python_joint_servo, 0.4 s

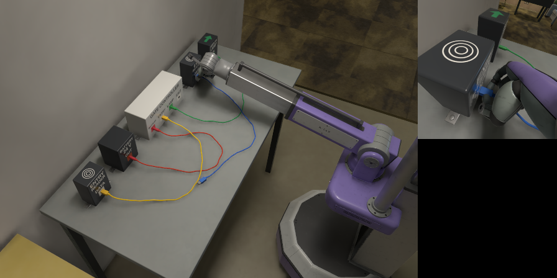R joints -2 101 255 -31 -80 100, 873 -54 34, 42 12 -90, 3 -99 -12, 0, tips 18 35 105, 19 60 104, 7 32 70, -8 29 64, -17 31 56. Torso joints 426. Base. Camera 172 1094 1156, 32 -57 -76, -87 -49 0
arm.servo_j([-0.043, 1.769, 0.255, -0.550, -1.395, 1.746])
arm.gripper.move(0.000)
arm.move_thumb(0.018, 0.035, 0.105)
arm.move_index(0.019, 0.060, 0.104)
arm.move_middle(0.007, 0.032, 0.070)
arm.move_ring(-0.008, 0.029, 0.064)
arm.move_little(-0.017, 0.031, 0.056)
torso.move(0.426)
base.move(0.000, 0.000, 0.000)

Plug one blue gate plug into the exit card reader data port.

arm.servo_j([-0.042, 1.769, 0.255, -0.549, -1.395, 1.746])
arm.gripper.move(0.003)
arm.move_thumb(0.018, 0.029, 0.104)
arm.move_index(0.018, 0.065, 0.105)
arm.move_ring(-0.009, 0.029, 0.064)
arm.move_little(-0.017, 0.031, 0.057)
